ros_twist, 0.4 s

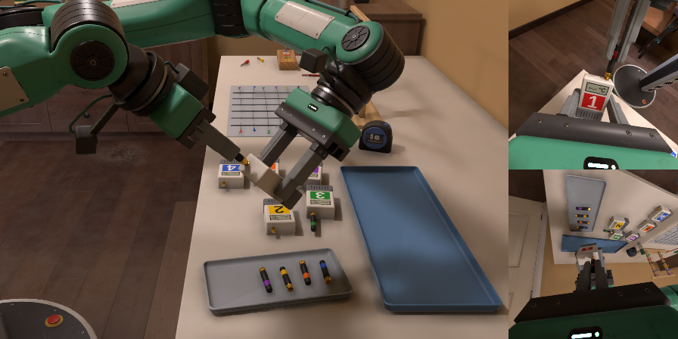R 614 345 234, 7 70 -71, -99 12 1, 8. L 633 405 178, -9 -70 -70, -100 6 6, 50. Camera 1109 35 506, -72 52 -46, 58 81 0

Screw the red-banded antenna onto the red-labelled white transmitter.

right_twist: {linear: {x: 0.001, y: 0.001, z: 0.002}, angular: {x: 0.00, y: 0.01, z: 0.00}}
right_gripper: {position: 0.023}
left_twist: {linear: {x: 0.000, y: 0.000, z: 0.000}, angular: {x: 0.00, y: 0.00, z: 0.00}}
left_gripper: {position: 0.041}
